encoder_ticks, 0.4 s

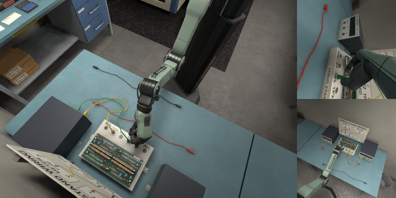R joints -29 26 96 11 -72 -65, 678 361 91, 62 -9 -78, 13 99 -1, 10, tips 20 36 149, 21 77 150, 8 52 89, -13 48 80. Torso joints 620. Base. Camera 716 510 816, -26 -36 -90, -86 51 4
1712,2346,3136,2169,1229,1306,10,20,36,149,21,77,150,8,52,89,-13,48,80,620,0,0,2048

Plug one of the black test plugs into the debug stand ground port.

1727,2320,3228,2221,1120,1448,10,20,36,149,20,77,150,8,52,90,-13,48,80,620,0,0,2048
